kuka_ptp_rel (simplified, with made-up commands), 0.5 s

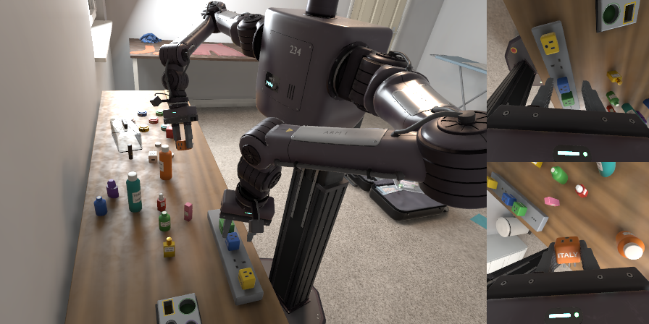R joints 69 97 -92 135 -54 7 -81, 291 -246 980, 4 45 -89, 43 -81 -39, 37. L joints 95 58 -118 133 -60 -11 38, 320 155 955, 2 -19 -98, 85 -51 11, 48. Torso joints 822. Base. Camera 635 584 1480, -49 -70 -52, -85 52 11

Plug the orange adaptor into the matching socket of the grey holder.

R: PTP_REL {A1 -0.19, A2 -8.62, A3 2.03, A4 -2.15, A5 4.62, A6 2.80, A7 -24.02}
R: GRIP(0.5)
L: PTP_REL {A1 1.77, A2 -4.07, A3 7.68, A4 1.86, A5 10.89, A6 7.42, A7 -20.64}
SET_torso({t1 0.9})
